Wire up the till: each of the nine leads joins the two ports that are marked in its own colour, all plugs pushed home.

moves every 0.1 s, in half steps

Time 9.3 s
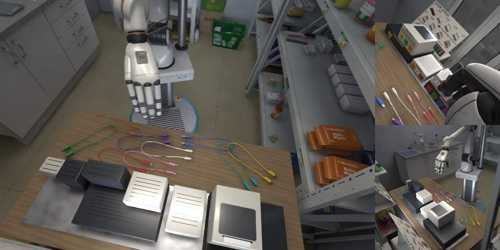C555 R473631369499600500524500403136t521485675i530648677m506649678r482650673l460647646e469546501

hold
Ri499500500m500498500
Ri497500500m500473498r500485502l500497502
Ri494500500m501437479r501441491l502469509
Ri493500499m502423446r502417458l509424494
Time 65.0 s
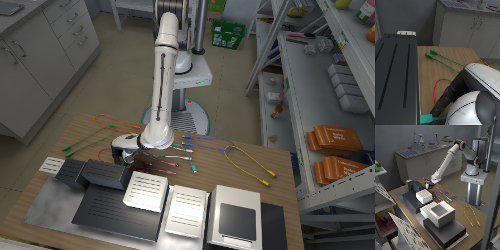C555 R439692324478591465420503559000t517552676i523579679m509564589r486561579l469560572e490574414

hold
hold
R501494483502500499500
R500492478503500498500
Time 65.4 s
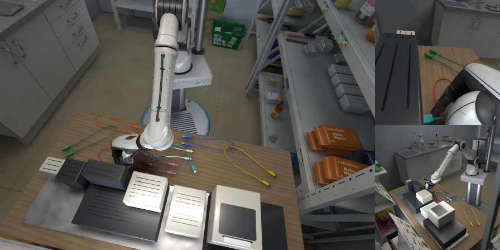C555 R439692324478592467421503561000t517553675i522580679m509564589r486561579l469560572e490575413

R499492477504502499500
R498492475504502499500
hold
hold
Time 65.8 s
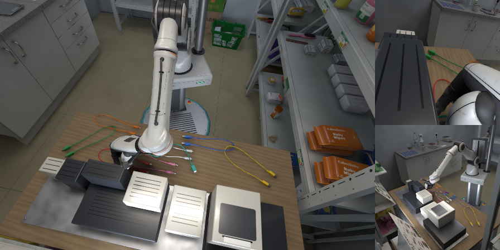C555 R439692323478593471422501563000t515555675i522582680m509564589r486561579l469560572e490578411

hold
R499496481
R498496479496496501500
hold
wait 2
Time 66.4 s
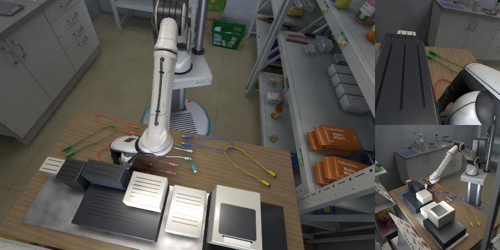C555 R439692322478593471422501562000t515555675i522582680m509564589r486561579l469560572e490578411

R500498493t507512497i504479493m500500501r499500501l501499501
R500498500t507502499i502490496m500497505r499499502l501499502
R500498500t506492501i500504498m500498511r500498507l501498506
Rt505490501i499509498m500499513r500497508l501498507
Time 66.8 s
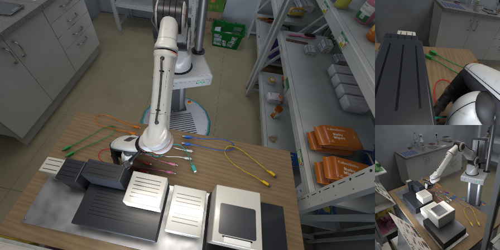C555 R439692323478593470421501562000t518551675i523582679m509561595r486560582l469558575e490577412

Rt504490501i498510499
R501498502t501494501i498508500m500500503r500500503
Rt500498500i499502500m500500502r500500503l500500502
Rr500500503l500500502
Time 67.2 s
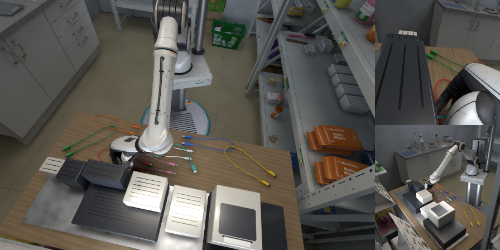C555 R439692322478593469421502561014t522542677i521592678m509562604r486558589l469557580e490577412

Rt500501500i500499500r500500503l500500502
Rr500500503l501500502
Rr500499502
Rl501499501
R501496504r500499501l500499501
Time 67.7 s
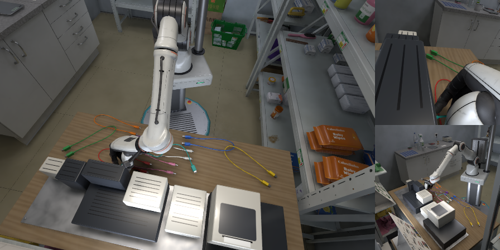C555 R439691322478593469421502561013t522543677i522591678m509562605r486557593l470556584e490577412

R503482512
R508464519
R512446528
R514438536
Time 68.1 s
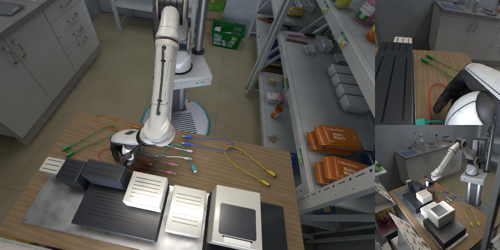C555 R440685326478592469421502561013t522543677i522591678m509562605r486557594l469555584e491571417

R516432538
R514436536
R510448529
R506466520m499500501
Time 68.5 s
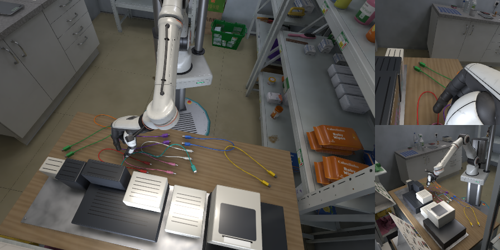C555 R443671333478592469421502561013t522543677i522591678m509562605r486557594l469555584e492563427

R502484511i501499500
R501494504
hold
hold
Rt499498500i499503501
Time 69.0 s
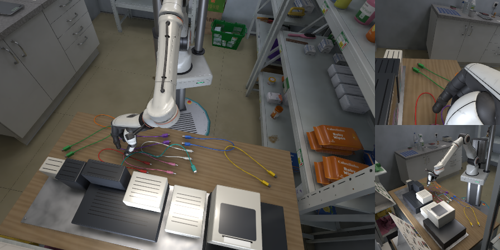C555 R443670334478593469421502561012t522543677i523590678m508562606r486557594l469555584e492562428

Rt499487503i498517504
Rt499466503i498537503
Rt500452500i500547498m499500500
Rt501457495i502539494
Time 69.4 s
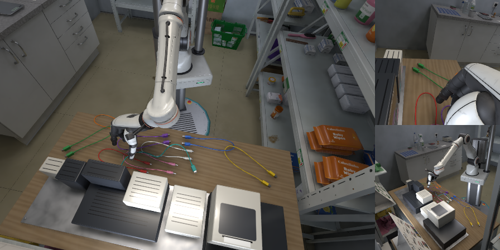C555 R443670334478593469421502561063t520510680i521627681m508562606r486557594l469555584e492562428

Rt501474495i501521495
Rm501500500
hold
hold
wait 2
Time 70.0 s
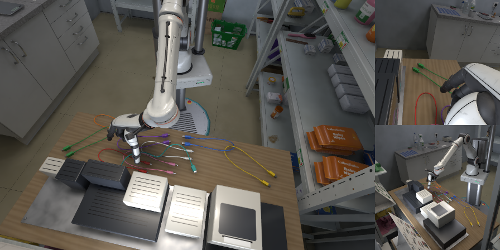C555 R443670334478593469421502561100t521484675i522648676m509562606r486557594l469555584e492562428

R522504504500490500500t500508502i499491502
R548512507503480501500t500514502i499485502
R568516508502472503500t500517501i500483501
R575520508502466503500t500512500i500488500
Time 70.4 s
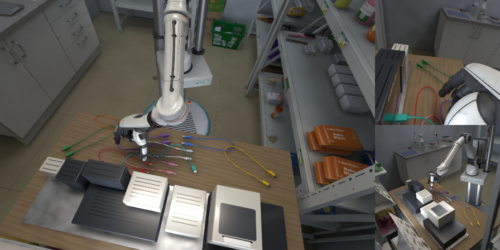C555 R450672334481593468415501553083t522495677i521636678m509562606r486557594l469555584e496560431

R578520508501462502500t500510500i500489500
R575518508500462500500t500511500i500487500
R573520509499464498500t500513500i500488500
R573520509499464498500t500511500i500488495
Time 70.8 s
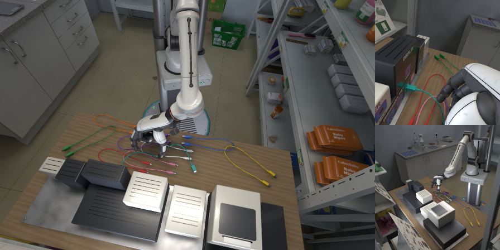C555 R469677335490593464403499525056t522512677i521617678m509562606r486557594l469555584e500557436

R572518507498462497500t500509498i500488486
R572518507498462494500t500509492i502488479
R573520509500464493500t500510485i502490485
R575520508499464491500t500507486i502490493
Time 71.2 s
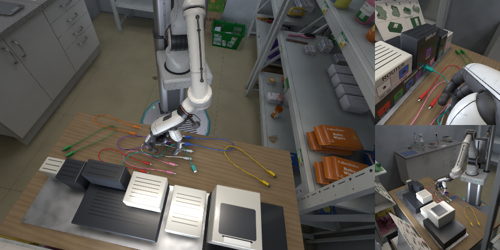C555 R486682337502593462400501498034t522526669i523601658m509562606r486557594l469555584e503554442

R581522506499462491500t500503491i501490499
R583524505499464491500t502507492i501494500
R590530505501464490500t502511494i500497500
R585532505502468492500t502510496
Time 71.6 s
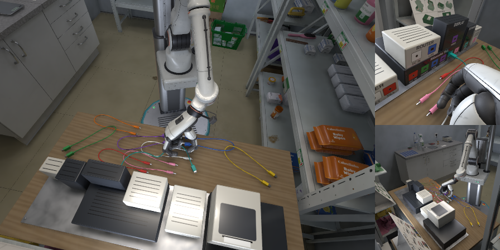C555 R506688338518592465405507471021t523535656i524592657m509562606r486557594l469555584e506553444

R559536506504478495500t501507499
R528534503505488497500t500498499i501496499m500500499r500500499l501500500
R509520499t500499500i500499500m500501500r500501500
Rt500499499i500498499r500501500
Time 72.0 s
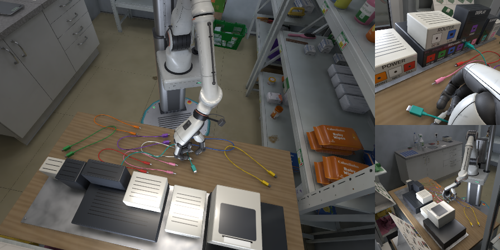C555 R515695338523592470408510461016t524539655i525590657m509562605r486557594l470556584e508555440

Rt500506498i500496498m500500498r500500498l500500498
R497498502t500503500i500501500m500500501r500499500l500500501
R499500498i500501501m500500501l500500501
R503502483502498499500r500500501
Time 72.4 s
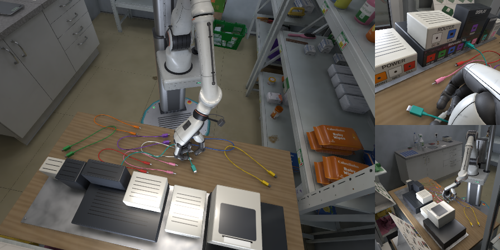C555 R515695338524592469409510461013t524542654i525591656m509562605r486557594l470555585e508556440

R509504467503498501500
R512514456503498501500
R513524455503496501500
R507532474501496502500
